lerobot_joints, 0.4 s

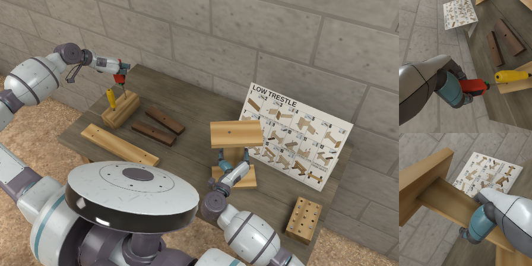R joints 64 31 -73 126 137 78 -13, 663 55 152, 75 66 -1, 66 -75 -1, 25, tips 21 29 150, 30 81 151, 7 66 151. L joints 114 89 -82 91 117 -45 -95, 736 656 255, 65 27 -71, -35 94 4, 35, tips 23 -28 153, 28 -84 154, 7 -82 154. Torso joints 408. Base. Camera -73 -300 1222, 53 36 -77, 51 -86 -4
{"right_j1.pos": 64.5, "right_j2.pos": 31.4, "right_j3.pos": -72.8, "right_j4.pos": 125.5, "right_j5.pos": 137.0, "right_j6.pos": 77.8, "right_j7.pos": -12.6, "right_grip.pos": 21, "right_thumb_x.pos": 21.4, "right_thumb_y.pos": 28.6, "right_thumb_z.pos": 149.5, "right_index_x.pos": 29.6, "right_index_y.pos": 81.2, "right_index_z.pos": 151.4, "right_middle_x.pos": 6.6, "right_middle_y.pos": 66.5, "right_middle_z.pos": 151.1, "left_j1.pos": 114.4, "left_j2.pos": 88.9, "left_j3.pos": -82.0, "left_j4.pos": 91.0, "left_j5.pos": 116.7, "left_j6.pos": -44.7, "left_j7.pos": -94.6, "left_grip.pos": 29, "left_thumb_x.pos": 22.7, "left_thumb_y.pos": -27.8, "left_thumb_z.pos": 153.3, "left_index_x.pos": 28.2, "left_index_y.pos": -83.9, "left_index_z.pos": 154.1, "left_middle_x.pos": 6.9, "left_middle_y.pos": -82.1, "left_middle_z.pos": 153.9, "t1.pos": 408.1, "forward.pos": 0.0, "left.pos": 0.0, "turn_left.pos": 0.0}

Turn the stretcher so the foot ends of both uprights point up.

{"right_j1.pos": 64.5, "right_j2.pos": 31.5, "right_j3.pos": -72.9, "right_j4.pos": 125.6, "right_j5.pos": 136.9, "right_j6.pos": 77.9, "right_j7.pos": -12.9, "right_grip.pos": 8, "right_thumb_x.pos": 25.4, "right_thumb_y.pos": 72.3, "right_thumb_z.pos": 134.2, "right_index_x.pos": 29.1, "right_index_y.pos": 65.3, "right_index_z.pos": 148.1, "right_middle_x.pos": 6.8, "right_middle_y.pos": 58.3, "right_middle_z.pos": 147.9, "left_j1.pos": 113.8, "left_j2.pos": 88.8, "left_j3.pos": -82.0, "left_j4.pos": 90.1, "left_j5.pos": 117.8, "left_j6.pos": -44.5, "left_j7.pos": -96.1, "left_grip.pos": 17, "left_thumb_x.pos": 29.4, "left_thumb_y.pos": -79.8, "left_thumb_z.pos": 131.2, "left_index_x.pos": 29.0, "left_index_y.pos": -51.7, "left_index_z.pos": 141.8, "left_middle_x.pos": 7.1, "left_middle_y.pos": -66.8, "left_middle_z.pos": 147.3, "t1.pos": 408.1, "forward.pos": 0.0, "left.pos": 0.0, "turn_left.pos": 0.0}
